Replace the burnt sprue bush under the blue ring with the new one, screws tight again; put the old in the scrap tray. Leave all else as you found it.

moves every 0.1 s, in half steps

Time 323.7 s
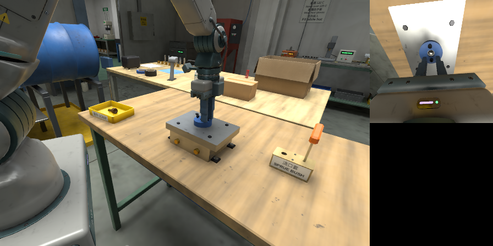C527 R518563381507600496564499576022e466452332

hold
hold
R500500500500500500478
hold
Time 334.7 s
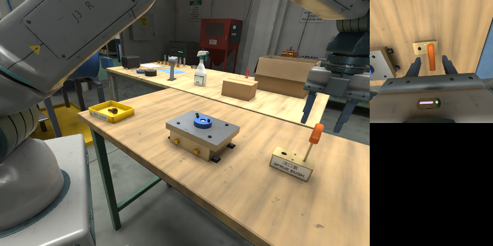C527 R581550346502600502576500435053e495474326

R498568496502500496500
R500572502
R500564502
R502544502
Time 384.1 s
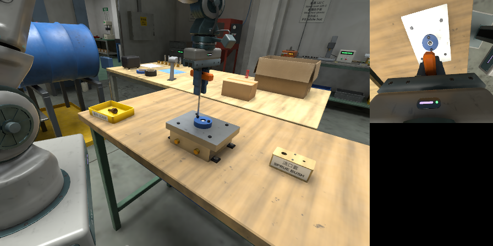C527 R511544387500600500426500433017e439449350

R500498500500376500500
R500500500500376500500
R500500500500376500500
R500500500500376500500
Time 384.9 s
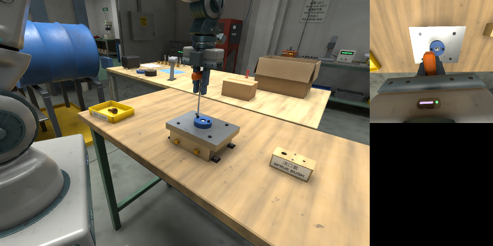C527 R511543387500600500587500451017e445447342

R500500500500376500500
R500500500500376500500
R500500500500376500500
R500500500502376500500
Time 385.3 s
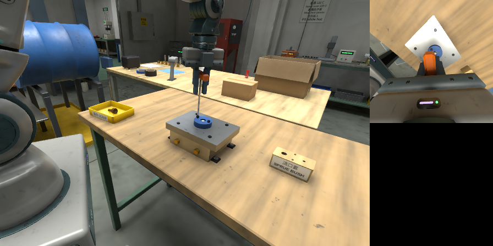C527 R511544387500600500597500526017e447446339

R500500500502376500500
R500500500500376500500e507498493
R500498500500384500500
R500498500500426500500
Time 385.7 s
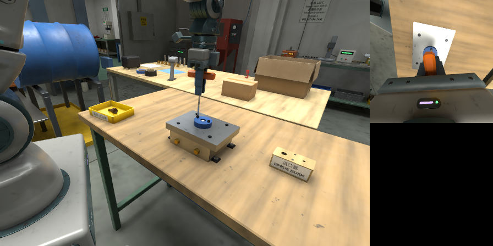C527 R511543387500600500533500594017e449446337

R500500498500470500500
hold
hold
R500502500
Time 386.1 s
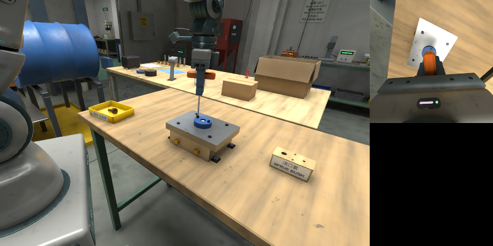C527 R511544387500600500520500598017e449446337

R500504500
R500510500
R498512500500508500500
R500508500500548500500
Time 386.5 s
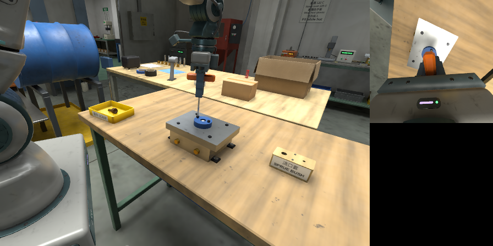C527 R511545387500600500525500597017e450446337

R500504500500594500500
R500504500500620500500
R500504500500624500500
R502504500500626500500
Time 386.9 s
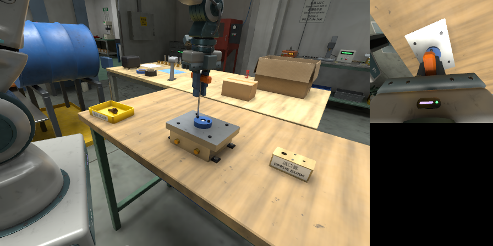C527 R511545387500600500582499557017e448446339

R502504500500626502500e486504522
R502504500500626500500
R500504500498626500500
R500504500498626500500
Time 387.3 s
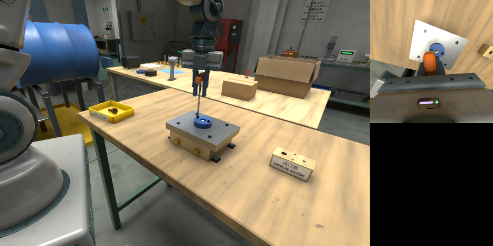C527 R511545387500600500592500461017e445447343

R500504500500624500500
R500504500500624500500
R500504500500626500500
R500504500500626502500e485508526
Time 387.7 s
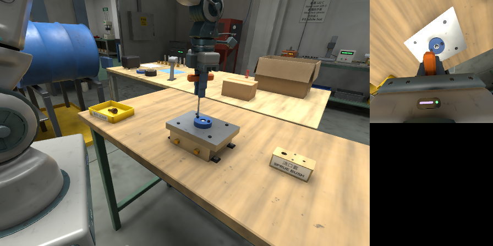C527 R511545387500600500528500404017e443448346

R500504500500626502500
R500504500500626500500
R500504500500626500500
R500504500500624500500
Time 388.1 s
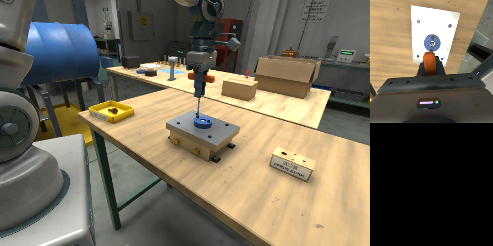C527 R511545387500600500453500412017e440449351

R500504500500624500500
R500504500500626500500e478516537
R500504500500626500500
R500504500498626500500
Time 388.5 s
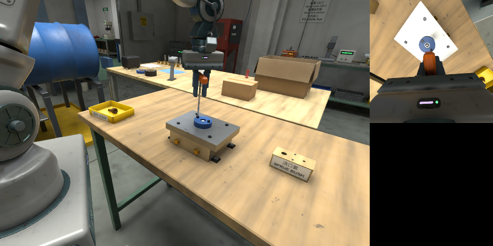C527 R511545387500600500400500492017e435452357

R500504500500626500500
R500504500500626500500
R500504500500618500500
R500504500498576500500e484522536
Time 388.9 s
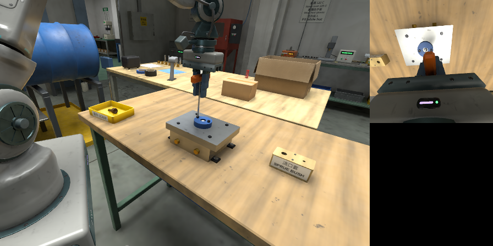C527 R511546387500600501422500563017e431456364

R500504500500530500500
hold
hold
R502496500
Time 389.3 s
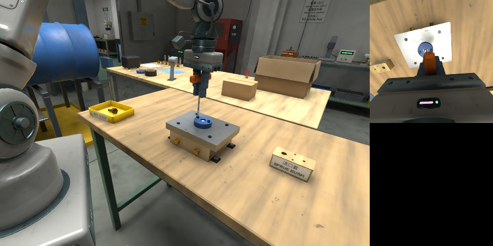C527 R511546387500600501431500573017e430457366

R500488500498492500500
R500488500500450500500
R500494500500406500500
R502498498500382500500
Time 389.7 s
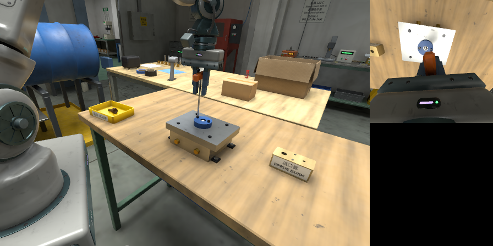C527 R511544387500600500411500546017e432454362

R500500500500378500500
R500500500502376500500
R500500500502376500500
R500498500500376500500e517488474
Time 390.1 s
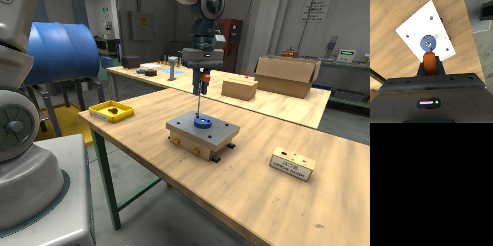C527 R511544387500600501413500451017e437450354

R500498500500376500500
R500500500500376500500
R500500498500376500500
R500500500500376500500
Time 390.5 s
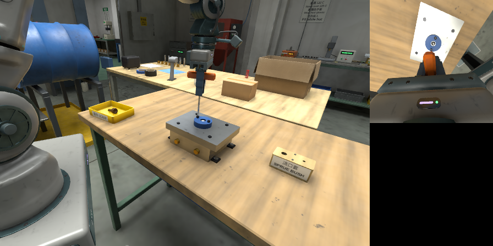C527 R511544386500600500473500404017e440448349

R500500502500376500500
R500500500500376500500
R500500498500376500500e508498485
R500498500500376500500
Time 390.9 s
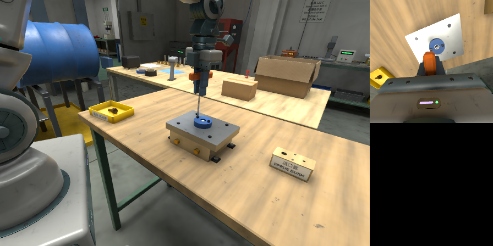C527 R511544387500600500566500425017e443447345

R500498500500376500500
R500498500500376500500
R500500500502376500500
R500500500500376500500
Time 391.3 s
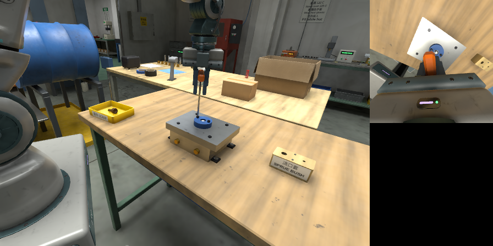C527 R511544387500600500600500504017e446447341

R500500500500376500500
R500500500500376500500
R500500500502376500500
R500500500500376500500e507498491
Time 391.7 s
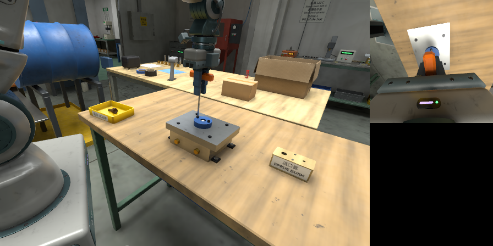C527 R511544387500600500569500573017e448446338

R500500500500384500500
R498500500500424500500
hold
hold
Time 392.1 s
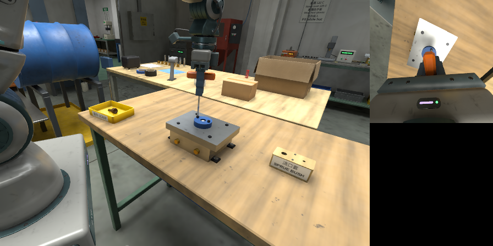C527 R511544387500600500520500598017e449446337

R500500500500500500500
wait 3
R502502500
R502508500
R500512500500508500500
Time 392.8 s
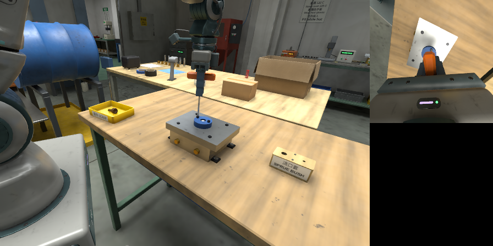C527 R511545387500600500520500598017e450446337

R500510500500548500500
R500504500500594500500
R500504500500620500500
R500504500500624500500
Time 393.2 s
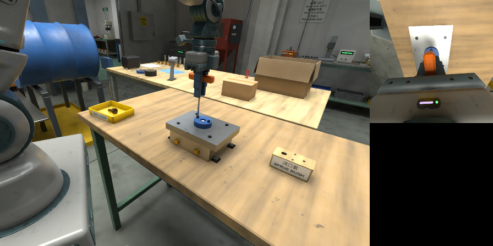C527 R511545387500600500568500573017e449446339

R500504500500624500500e486504522
R500504500500626500500
R500504500498626500500
R500504500498626502500
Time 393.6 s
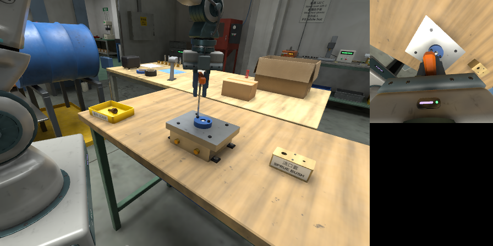C527 R511546387501600500600499494017e446447342

R502504500500626502500
R500504500500626500500
R500504500500626500500
R500504500500626500500e483506524
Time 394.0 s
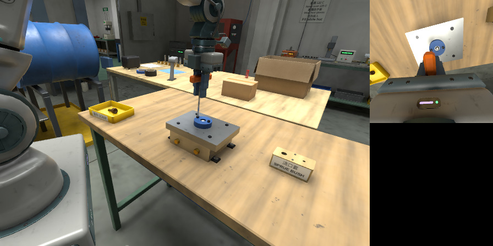C527 R511546386500600500558500418017e444448345

R500504500498624500500
R500502500498624500500
R500502500500626500500
R500502500500626500500
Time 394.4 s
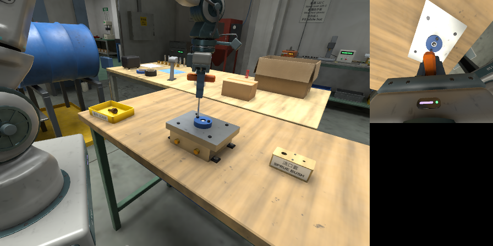C527 R511546386500600500473500404017e440449350

R500502500498624500500e480512533
R500502502498624500500
R500502500500626500500
R500502500500626498500
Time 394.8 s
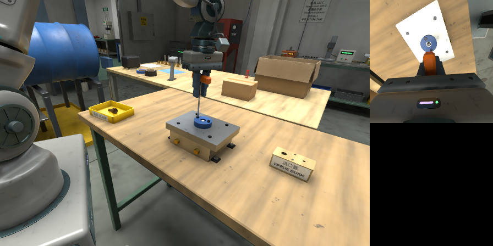C527 R511546387499600500414500450017e436451356

R502502500500624500500e477520543
R502502500498624500500
R502502500498624500500
R500502500498616498500
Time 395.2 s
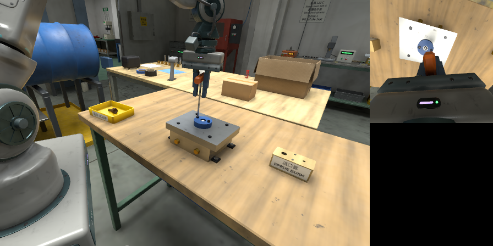C527 R511546387499600500411499546017e432456365

R500502500500574498500
R500502500500530498500
R502502500
hold
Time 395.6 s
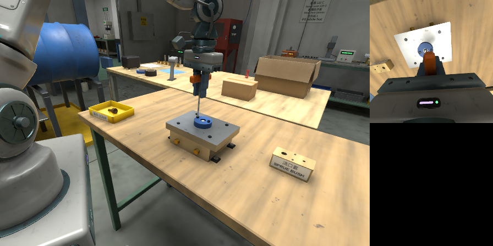C527 R511546387500600501431500573017e430458368

R502500500
R502494500
R502486500500490500500
R502486500500450500500
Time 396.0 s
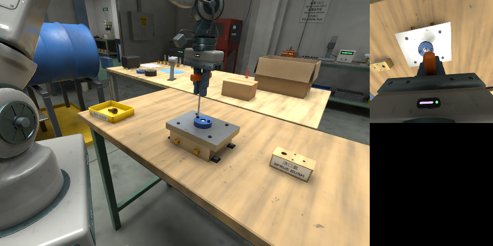C527 R511545387500600500430500571017e430457367

R500494500500406500500
R500500500500382500500
R498500500500376500500
R500500500500376500500e520482463
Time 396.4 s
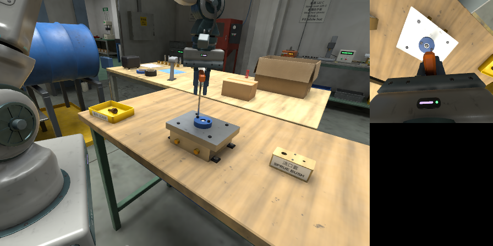C527 R511544387500600500400500504017e434452359

R500498498500376500500
R500500500502376500500
R500500500502376500500
R500500500500376500500
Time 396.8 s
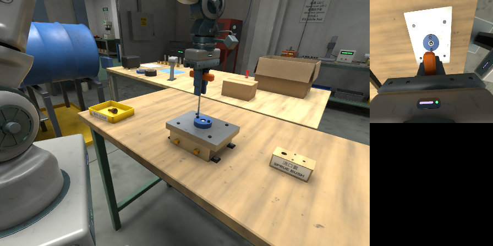C527 R511544387500600500443500418017e438449352

R500498500500376500500e514494480
R500498500500376500500
R500500498500376500500
R500500500500376500500
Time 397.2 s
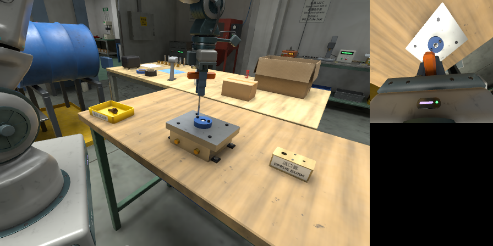C527 R511544387500600500528500404017e441448347

R500500500500376500500
R500500500500376500500
R500500500500376500500
R500498500500376500500
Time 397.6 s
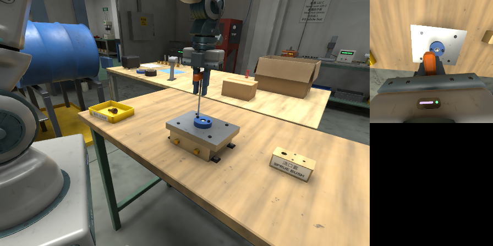C527 R511544387500600500592500461017e445447343

R500498500500376500500
R500500500500376500500e507498489
R500500500502376500500
R500500500502376500500
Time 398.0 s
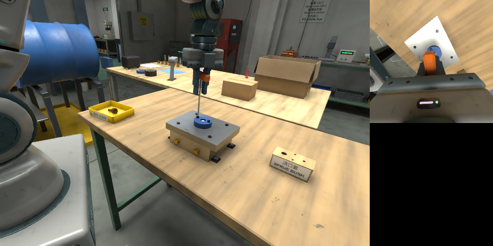C527 R511544387500600500593500536017e447447340

R500500498500376500500
R500500498500376500500
R500500500500384500500
R500498500500426500500
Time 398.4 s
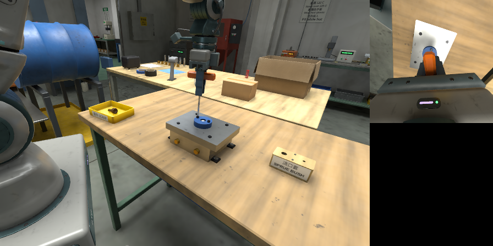C527 R511544387500600500525500597017e449446337

R500498500500470500500
hold
hold
R500502498
R500506498
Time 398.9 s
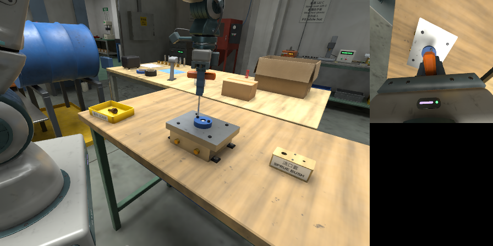C527 R511544387500600500520500598017e449446337

R500510498
R500514500500508500500
R500510500500548500500
R500504500500592500500e488500516
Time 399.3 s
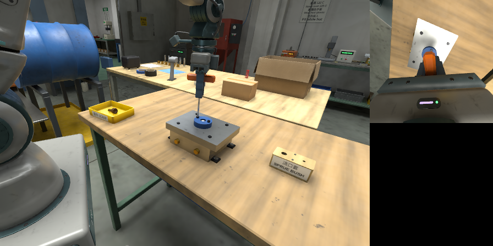C527 R511546387500600500532500595017e450447338

R500504500500616500500
R500504500498620500500
R500504500498620500500
R500504500500622500500
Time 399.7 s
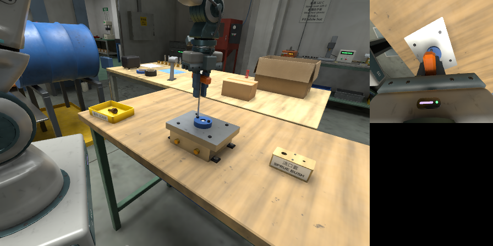C527 R511546386500600500587500550017e447447341

R500504498500622500500
R500504498500622500500
R500504500498622500500e487506524
R500504500498622502500
